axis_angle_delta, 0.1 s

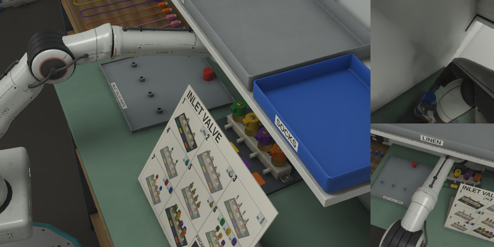R 884 -115 92, 25 -15 -96, 50 -83 26, 14, tips 22 43 176, 22 92 178, 9 64 89, -15 60 80, -31 59 72. Base. Camera 407 -1131 1130, 14 72 -68, 98 -22 -3

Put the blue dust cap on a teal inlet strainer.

position: 0.0 0.0 -0.1; rotation: 1.00 0.09 -0.01 0.8; gripper: 0.0; thumb: 0.1 1.5 -0.4; index: 0.2 -1.6 -0.4; middle: 0.0 0.0 0.0; ring: 0.0 0.0 0.0; little: 0.1 0.0 0.1
base: 0.0 0.0 0.0
